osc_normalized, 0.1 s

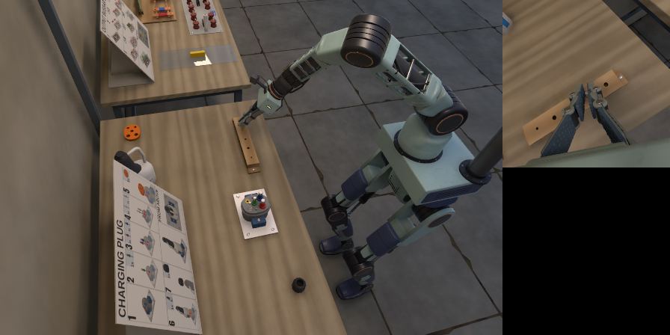R 512 -327 78, 54 -18 -82, -32 -95 0, 7. Base. Camera 745 565 999, -18 -58 -79, -97 24 4

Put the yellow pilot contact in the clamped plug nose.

[0.001, 0.002, 0.040, 0.000, 0.000, 0.000, 1.00, 0.000, 0.000, 0.000]
